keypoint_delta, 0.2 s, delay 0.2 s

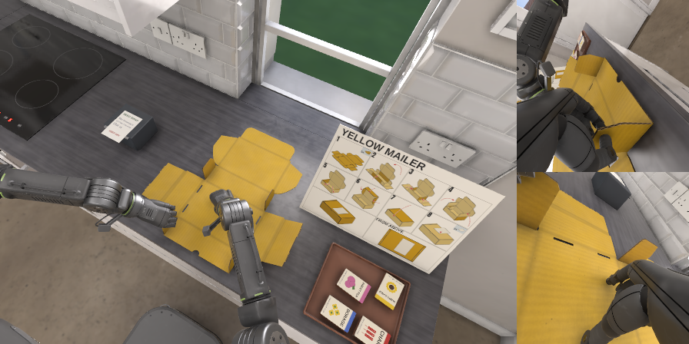R -79 836 337, -1 100 2, -45 -2 89, 64, tips 12 -13 100, 13 91 103, 5 37 63, -8 34 55, -18 33 50. L -216 790 285, 19 93 31, -91 5 41, 0, tips 15 -30 90, 16 -42 91, 5 -37 60, -8 -34 54, -18 -33 49. Base. Camera 844, 5 87 49, 100 -5 0

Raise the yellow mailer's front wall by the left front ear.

R499512500504498492500502500t504499500i503504498m500500500l500500500 L521491541494506485494506485t503480487i505518485m500500496r500500497l501500498 B500500500
